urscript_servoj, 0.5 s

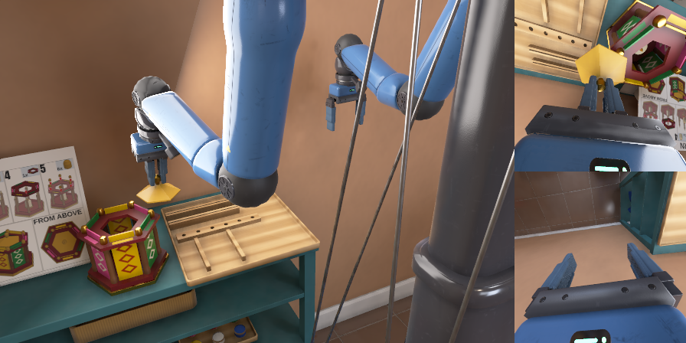R joints 6 21 88 0 -108 -6, 554 -264 1018, 0 0 -100, 0 100 0, 94. L joints 16 5 108 1 -98 -12, 495 329 1013, 24 6 -97, -6 100 4, 16. Torso joints 838. Base. Camera -410 458 1450, 82 -36 -44, -42 -91 -5
servoj([0.1017, 0.3621, 1.5310, 0.0005, -1.8934, -0.1016]) # right
rq_move(0) # right
servoj([0.2723, 0.0791, 1.8789, 0.0095, -1.7042, -0.2141]) # left
rq_move(210) # left
set_torso([0.838])
set_base([0.000, 0.000, 0.0000])

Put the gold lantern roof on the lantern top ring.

servoj([0.1025, 0.3625, 1.5300, 0.0003, -1.8928, -0.1023]) # right
servoj([0.5443, 0.1128, 1.8426, 0.0828, -1.7057, -0.3286]) # left
rq_move(255) # left
set_base([0.000, 0.000, 0.0002])
